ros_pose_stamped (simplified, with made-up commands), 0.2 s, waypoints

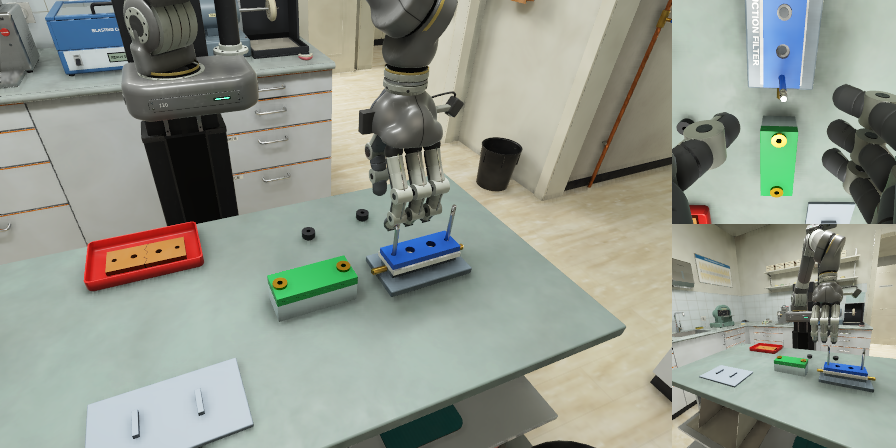R 629 288 175, 3 0 -100, 100 2 3, 72, tips 0 -49 176, 30 47 178, 0 47 178, -30 47 178. Base. Camera 1121 -7 545, -74 30 -60, 36 93 2
pose: {position: {x: 0.6293, y: 0.2877, z: 0.1746}, orientation: {x: 0.698, y: 0.715, z: 0.011, w: 0.012}}
gripper: {position: 0.0721}
thumb: {thumb_x: 0.0000, thumb_y: -0.0487, thumb_z: 0.1756}
index: {index_x: 0.0303, index_y: 0.0467, index_z: 0.1782}
middle: {middle_x: 0.0000, middle_y: 0.0467, middle_z: 0.1778}
ring: {ring_x: -0.0303, ring_y: 0.0467, ring_z: 0.1779}
base: {forward: 0.0000, left: 0.0000, turn_left: 0.000}

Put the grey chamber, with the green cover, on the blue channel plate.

pose: {position: {x: 0.6308, y: 0.2354, z: 0.1729}, orientation: {x: 0.699, y: 0.715, z: 0.006, w: 0.009}}
gripper: {position: 0.0731}
thumb: {thumb_x: 0.0000, thumb_y: -0.0493, thumb_z: 0.1757}
index: {index_x: 0.0303, index_y: 0.0472, index_z: 0.1783}
middle: {middle_x: 0.0000, middle_y: 0.0472, middle_z: 0.1778}
ring: {ring_x: -0.0303, ring_y: 0.0471, ring_z: 0.1779}
base: {forward: -0.0001, left: 0.0000, turn_left: 0.000}
